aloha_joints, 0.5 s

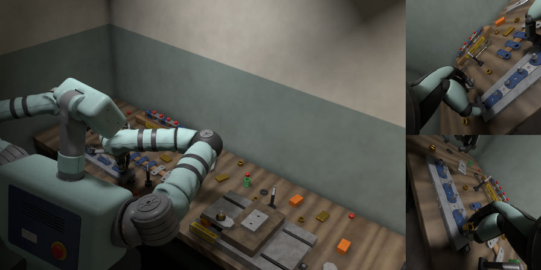R joints 110 26 -78 117 91 -107 132, 414 99 45, 0 0 -100, 95 32 0, 13, tips 13 27 104, 18 53 105, 4 50 106. L joints 37 89 -4 136 102 -91 74, 450 278 91, -1 -1 -100, -98 19 1, 16, tips 14 -20 91, 14 -59 92, 5 -37 63. Torso joints 146. Base. Camera -497 -643 942, 75 37 -55, 46 -89 4
[0.646, 1.560, -0.065, 2.370, 1.789, -1.582, 1.297, 0.19, 0.014, -0.020, 0.091, 0.014, -0.059, 0.092, 0.005, -0.037, 0.063, 1.918, 0.455, -1.353, 2.041, 1.595, -1.866, 2.297, 0.16, 0.013, 0.027, 0.104, 0.018, 0.053, 0.105, 0.004, 0.050, 0.106, 0.146, 0.000, 0.000, 0.000]

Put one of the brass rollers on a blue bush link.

[0.647, 1.561, -0.066, 2.370, 1.789, -1.582, 1.297, 0.20, 0.014, -0.020, 0.091, 0.014, -0.059, 0.092, 0.005, -0.037, 0.062, 1.902, 0.450, -1.364, 2.041, 1.572, -1.861, 2.299, 0.14, 0.013, 0.025, 0.104, 0.018, 0.054, 0.105, 0.004, 0.051, 0.106, 0.146, 0.000, 0.000, 0.000]
